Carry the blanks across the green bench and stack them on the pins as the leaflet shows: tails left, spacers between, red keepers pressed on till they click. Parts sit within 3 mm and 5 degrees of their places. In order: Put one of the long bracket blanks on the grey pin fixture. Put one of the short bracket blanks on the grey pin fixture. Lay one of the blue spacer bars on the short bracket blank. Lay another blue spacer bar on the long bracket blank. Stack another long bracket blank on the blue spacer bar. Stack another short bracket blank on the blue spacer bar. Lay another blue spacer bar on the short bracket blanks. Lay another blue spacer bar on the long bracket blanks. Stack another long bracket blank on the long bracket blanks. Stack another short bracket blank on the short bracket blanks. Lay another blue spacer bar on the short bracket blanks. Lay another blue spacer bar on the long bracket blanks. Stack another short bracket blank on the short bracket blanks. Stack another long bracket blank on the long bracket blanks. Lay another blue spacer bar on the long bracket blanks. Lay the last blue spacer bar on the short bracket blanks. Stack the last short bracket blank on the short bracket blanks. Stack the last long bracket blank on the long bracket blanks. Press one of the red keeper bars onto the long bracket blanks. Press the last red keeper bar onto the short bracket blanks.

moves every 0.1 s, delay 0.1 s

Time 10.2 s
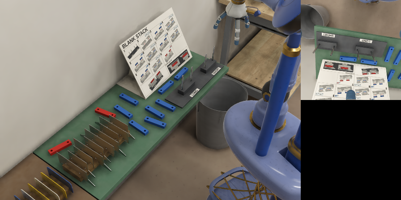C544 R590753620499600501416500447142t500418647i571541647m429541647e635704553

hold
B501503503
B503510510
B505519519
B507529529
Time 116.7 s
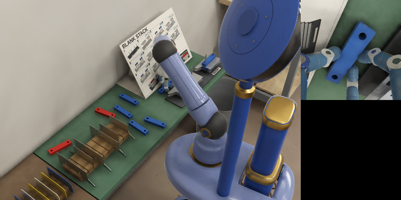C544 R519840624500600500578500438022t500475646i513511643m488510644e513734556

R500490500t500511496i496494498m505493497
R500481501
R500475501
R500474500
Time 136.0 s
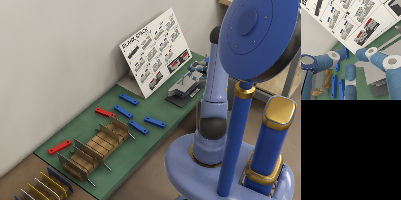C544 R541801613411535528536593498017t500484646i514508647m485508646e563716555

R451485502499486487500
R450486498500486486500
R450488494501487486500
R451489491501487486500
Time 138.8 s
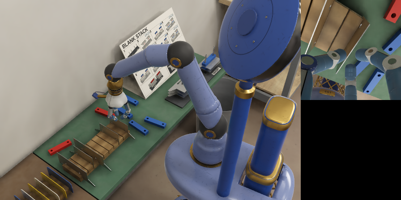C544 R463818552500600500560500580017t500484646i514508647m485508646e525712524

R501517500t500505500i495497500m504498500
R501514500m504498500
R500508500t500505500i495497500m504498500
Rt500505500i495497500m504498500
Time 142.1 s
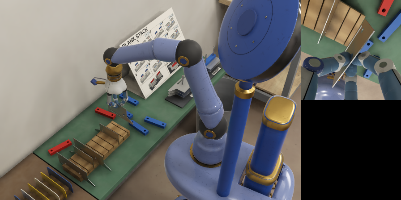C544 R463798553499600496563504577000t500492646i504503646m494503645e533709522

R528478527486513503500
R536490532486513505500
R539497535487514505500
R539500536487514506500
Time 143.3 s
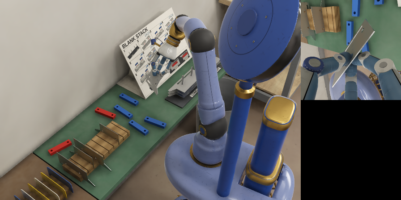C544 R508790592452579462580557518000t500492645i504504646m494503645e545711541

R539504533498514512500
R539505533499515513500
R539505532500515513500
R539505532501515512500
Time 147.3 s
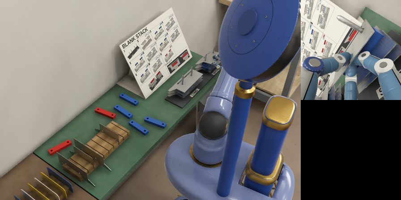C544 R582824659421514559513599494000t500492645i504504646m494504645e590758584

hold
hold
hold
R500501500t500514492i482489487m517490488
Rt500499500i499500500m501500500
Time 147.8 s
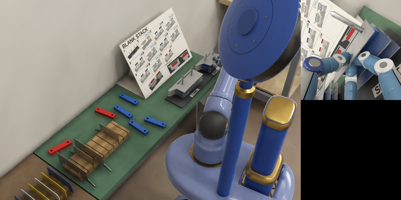C544 R582825659421515559514599494000t500492645i504504646m494504645e590759584

Ri501500500m499500500
Rt500499500i501500500m499501500
Rt500499499i501500499m499500499
Rt500498499i502501499m498501499
Rt500494500i508504500m495502500
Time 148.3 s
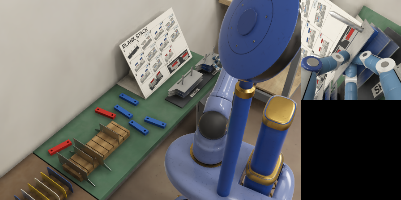C544 R582826659421515559513599494003t500489646i506505647m492505646e590759584

Rt500494501i509504500m495503501
Rt500497501
Ri503501501m497501501
Ri502500501m497501501
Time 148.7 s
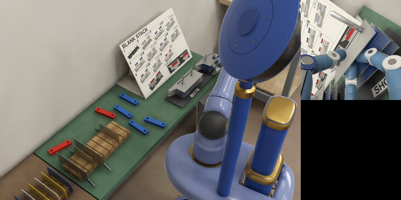C544 R582826659421515559513599494015t500484646i514508646m488508646e590759584

Ri501500501m497501501
R504500496
R513500490t500499500
R517489487500498499500t500494500i504503500m494503500
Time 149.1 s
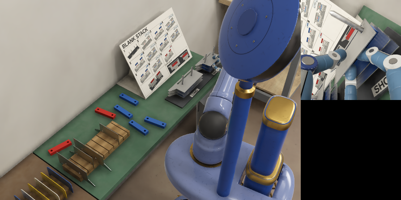C544 R583826659421515559514599494017t500484647i515509647m485508647e590759584

R514472488498493495500t500489500i509505500m491505500
R504459487496488492500t500485500i513508500m487507500
R491455484495485491500i510506500
R478460479496485490500
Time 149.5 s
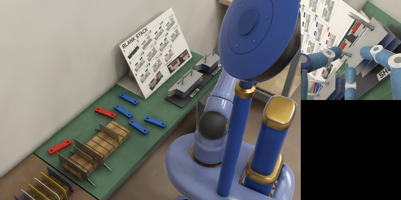C544 R588816653417522551521598492036t500474647i523513647m477513647e591752581

R468470473496485489500
R462478469496484488500t500499500e466467488
R459484468496484488500
R458488468497484488500
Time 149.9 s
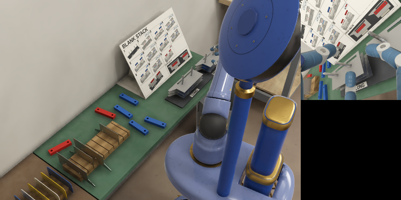C544 R576803641413538531538592493049t500467647i528517647m471516647e579736575

R457489468498485487500
R456490469498485486500
R456490469498485486500
R455491470498485487500
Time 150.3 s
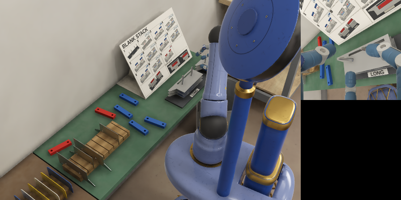C544 R558798626417555512555583500050t500467647i528517647m471516647e565723565

R455492470499486486500
R454493471500486486500
R453493471501486486500
R452495473501486486500
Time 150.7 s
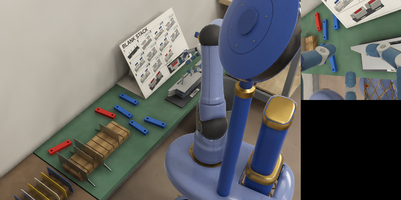C544 R539796613429571496570570512050t500467647i528517647m471516647e555713550

R451496475502486486500
R451499477503487486500
R450501478504487487500
R449504481504487487500
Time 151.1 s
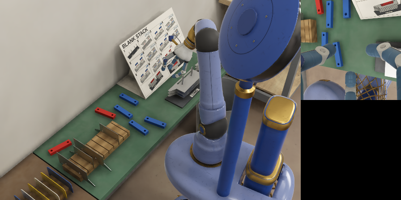C544 R518795601448584486579554529050t500467647i528517647m471516647e550708537

R448506485505487487500
R448511490506487488500
R448516495506488488500
R451521503507488489500
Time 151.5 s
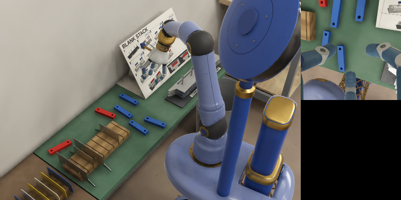C544 R494799594471594485580533551050t500467647i528517647m471516647e538710535

R455526511508487489500
R462533515508487490500
R469540517509487490500
R480543516509487491500
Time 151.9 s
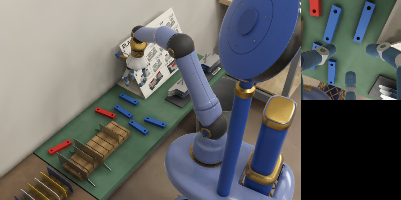C544 R477809598488599491574515566050t500467647i529517647m471516647e525717541

R490544513509488492500
R498538509508490494500
R502527505506493496500
R504516503503496498500
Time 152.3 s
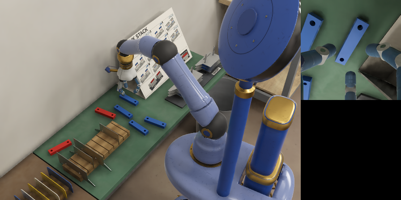C544 R471828604501600502561498579050t500467647i529517647m471516647e512727545

hold
hold
hold
hold
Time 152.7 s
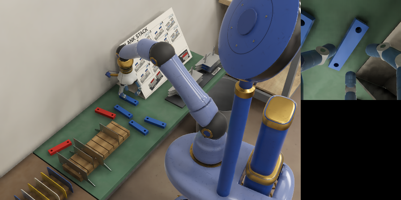C544 R472832605503600504559495581050t500467647i529517647m471516647e511729545

hold
hold
R501500500
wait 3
R501508500
R501517500t500503500i497498500m503499500
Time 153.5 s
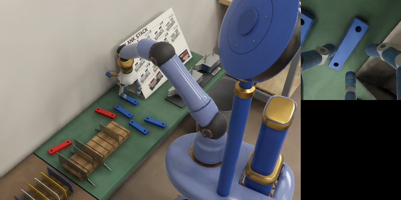C544 R473833605503600504559495581050t500467647i529517647m471516647e510729546

R501519500t500505500i495497500m505497500
R501516500t500505500m505497500
R500509500t500505500i495497500m505497500
Rt500505500i495497500m505497500
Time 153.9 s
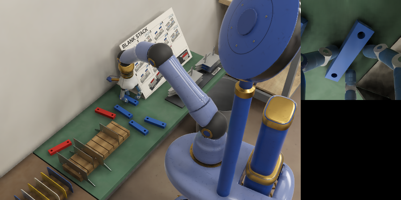C544 R473839605503600504559495581040t500472647i524514647m476514647e509731547

Rt500505500i495497500m505497500
Rt500501500i495497500m506497500
Ri495497499m501500499
Ri494496499
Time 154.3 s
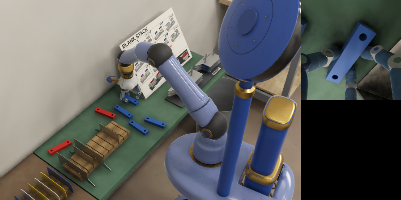C544 R473840605503600504559495581032t500474647i520512647m480512648e508732547

Ri494496499
hold
Ri494496499
Ri494495499
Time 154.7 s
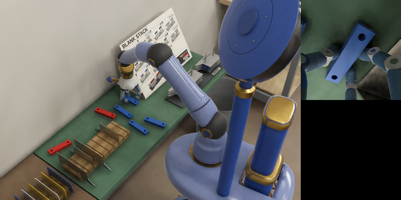C544 R473840605503600504559495581030t500474647i516511648m480512646e508732547

R500498500i494495499
R500490500i494495498
R500481500i493494498
R500475500501500500500t500502499
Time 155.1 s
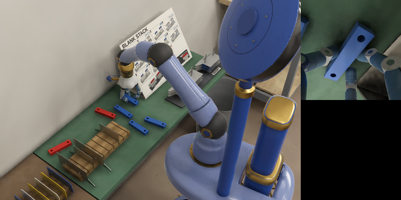C544 R473837605503600504559495581029t500472647i513509648m480512646e509731547

R500474500i494494498
R500483500i493494498
R500494500t500503499
Rt500503499i493494498
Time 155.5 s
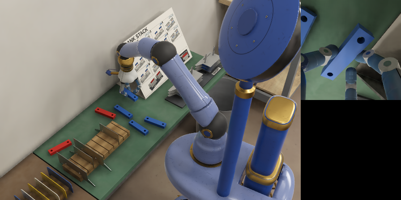C544 R473828605503600505559494581028t500470648i510508649m480512646e512727544

Rt500510497i490491493m507495497
R500498500500499500500t500517494i483487487m515491493
R500488500500496500500t500522491i478484482m521488489
R502476499499492499500i482483484m515491491
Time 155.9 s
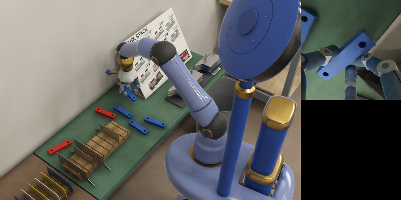C544 R473828605503600505557494582018t500472647i502509645m489507642e512727544

R510465498499487499500t500520491i486483487
R520459496500483499500
R533463494500482498500m511494494
R544472494499482498500
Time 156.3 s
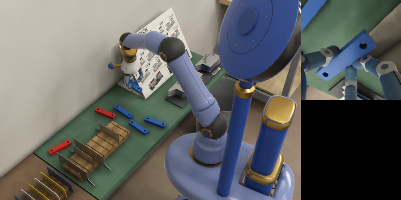C544 R481811603503600506536493593016t500473647i501509644m490506642e523718539

R550479499499481498500
R552483506499481498500
R551486514499482498500
R550488520499481497500
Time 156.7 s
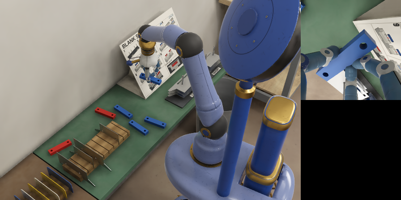C544 R500804605503600507512493599016t500473647i501509644m490506642e534712536

R548490525499481497500
R547492528499482498500
R545494531500482498500
R544495533500481498500i488483488m511493493
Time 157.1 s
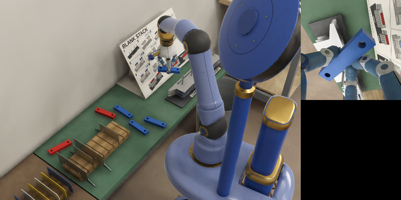C544 R521800616504600507484494598015t500473647i500508644m490507642e541710538

R543495534500481498500
R542496535500481499500
R541497536500481499500
R540497538500481498500
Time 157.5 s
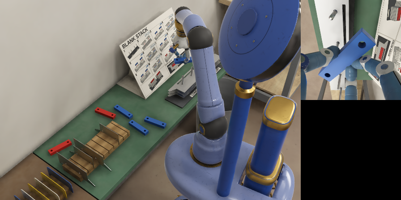C544 R542797633504600508453495588015t500473647i500508644m490507642e545715551

R539498539501482498500
R539498539501482499500
R538499540501481499500
R537500540501481498500
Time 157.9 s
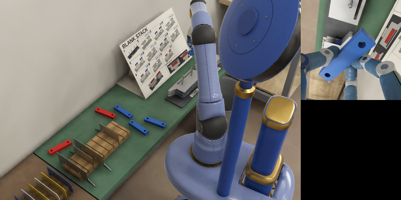C544 R559796650504600509430497571015t500473647i500508644m490507642e551724565

R535505538501482498500
R530511534501483499500
R519517522501486499500
R508520510501491499500
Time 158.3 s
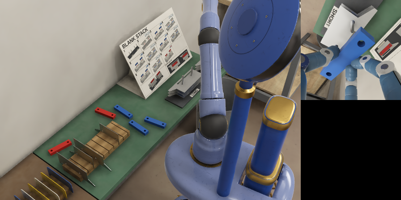C544 R571800664504599509416498554015t500473647i500508644m490507642e558734576

R501513503501495499500
Ri489482489
hold
hold
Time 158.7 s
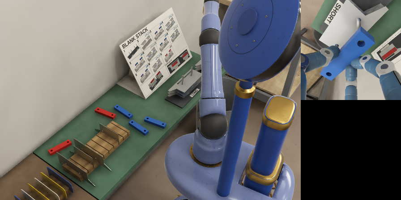C544 R572804665504599510412499548015t500473647i500508644m490507642e559737579

hold
hold
R499499500
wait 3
R500504498499500498500
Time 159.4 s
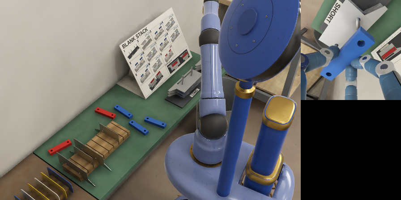C544 R572804665504599510412499548015t500473647i500508645m490507642e559737579

R501509498498499495500
R500511499
R500511499499500498500
R501512499
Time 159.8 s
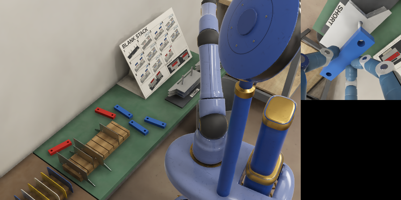C544 R572808665509599508412504547015t500473647i500508645m490507642e557738579

R500516500500500499500
R500522499
R500526499
R500523500
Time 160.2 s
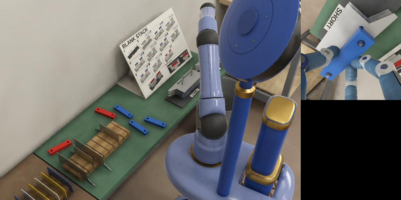C544 R572815664510599508412505547015t500473647i500508645m490507642e557739580

R499516500
R499508499
R500502499
hold
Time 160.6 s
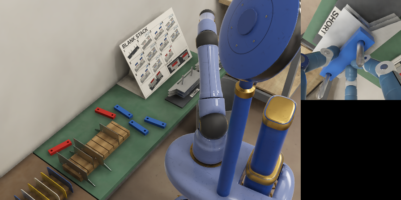C544 R572822664510599508412505547015t500473647i500508644m489507642e556741581

hold
Rt500511496i494492495m506496497
R500498500t500500499i499500500m501500500
Rt500499500i501500500m499500500
R500498500t500499500i502500500m499501500
Rt500499500i502500499m498501500
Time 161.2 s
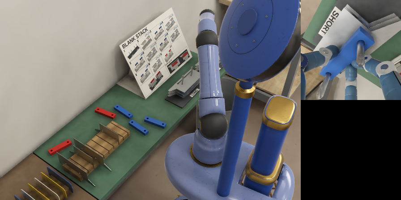C544 R572822664510599508412505547018t500471647i501509645m489507643e557741581

Rt500498500i502500499m498501500
Rt500492500i514504501m490505502
Rt500491500i524509501m488507503
Rt500495500i523507502m489506503
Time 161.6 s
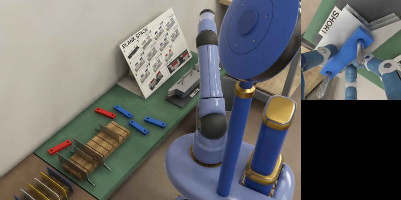C544 R572821664510599508412505547025t500468647i505510645m485509643e557741581

Rt500500499i514504501m492504502
R500498500t500503500
R500489500t500504500
R500477500t500501500i500499500
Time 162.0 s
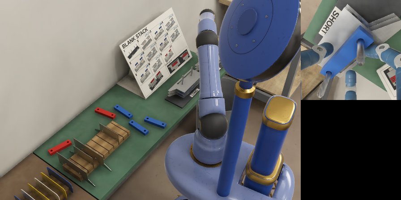C544 R572821664510599508412505547049t500464646i526516646m474515646e557741581

R499463499500503500500t500502500i502500500m498501500
R496455497500507501500
R483464485500511501500
R470479472500515501500
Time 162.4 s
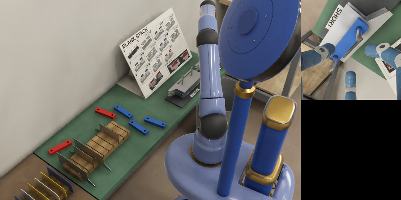C544 R571807664510599508415504552049t500466647i528516647m472516646e557737579

R463490464499517501500
R462496462499518502500
R461500460499518502500
R462501458499517501500
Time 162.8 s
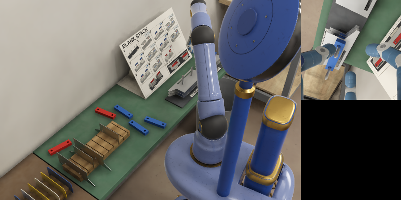C544 R555801648509599506432502573050t500467647i529517647m471516646e547722563

R463502458500517501500
R465502458500518502500
R466503457499518502500
R466504456499517502500
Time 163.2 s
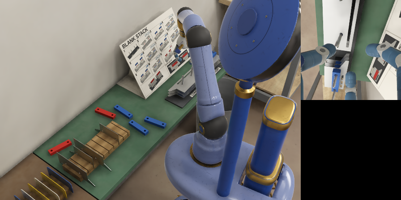C544 R541802631508600505451500587050t500467647i529517647m471516646e543716552

R467505455499517502500
R469506454499518502500
R471507454499518502500
R472508454500517502500
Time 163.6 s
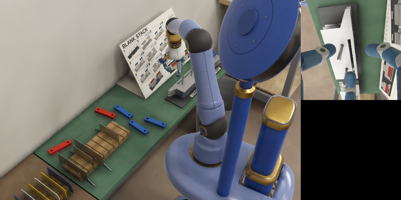C544 R527804612506600503475499597050t500467647i529517647m471516646e542710538

R473509452500517501500
R475509452499517501500
R476510452499518502500
R478512452499518502500
